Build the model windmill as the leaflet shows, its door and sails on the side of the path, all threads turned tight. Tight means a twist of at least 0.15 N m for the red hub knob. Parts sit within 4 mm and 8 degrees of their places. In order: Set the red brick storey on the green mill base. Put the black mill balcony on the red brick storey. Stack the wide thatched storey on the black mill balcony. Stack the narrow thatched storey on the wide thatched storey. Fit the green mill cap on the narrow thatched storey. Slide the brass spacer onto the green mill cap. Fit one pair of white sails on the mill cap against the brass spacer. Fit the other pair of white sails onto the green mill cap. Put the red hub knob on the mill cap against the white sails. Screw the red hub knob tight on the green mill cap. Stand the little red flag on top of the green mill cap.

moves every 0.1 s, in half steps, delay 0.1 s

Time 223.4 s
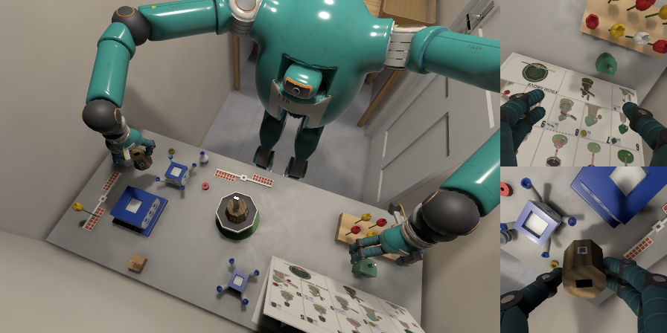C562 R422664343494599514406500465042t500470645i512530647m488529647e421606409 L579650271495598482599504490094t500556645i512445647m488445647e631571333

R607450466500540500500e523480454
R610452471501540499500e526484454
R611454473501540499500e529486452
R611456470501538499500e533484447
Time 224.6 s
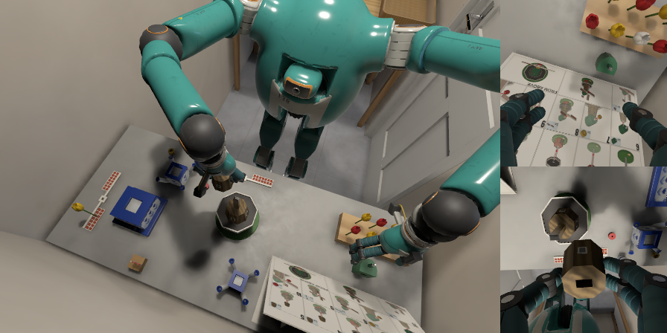C562 R488640315505598517405499533042t500470645i512530647m488529647e455594372 L579650271495598482599504490094t500556645i512445647m488445647e631571333

R537508457
R524516470
R512512483
hold
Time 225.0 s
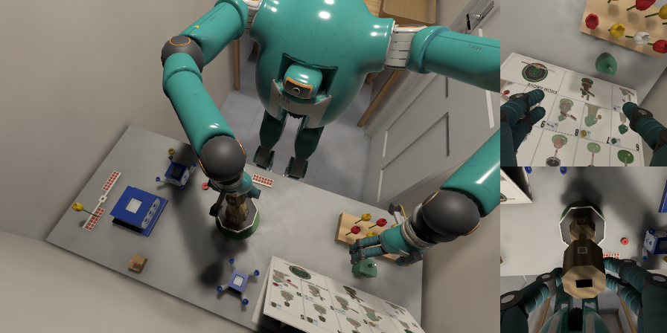C562 R494642308505598517405500533042t500470645i512530647m488529647e464595367 L579650270494598482599504490094t500556645i512445647m488445647e631571333

hold
hold
R499508501500502500500
R497516503499504501500
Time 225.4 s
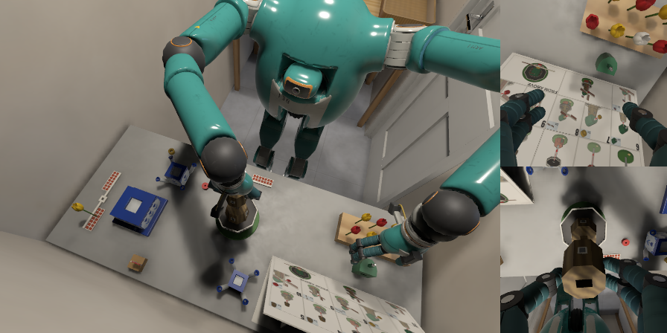C562 R494643308505599516406500534042t500470645i512530647m488529647e464595367 L579650271494598482599504490094t500556645i512445647m488445647e631571333

R497520503
R499518501
R500518500499502499500
R501518501
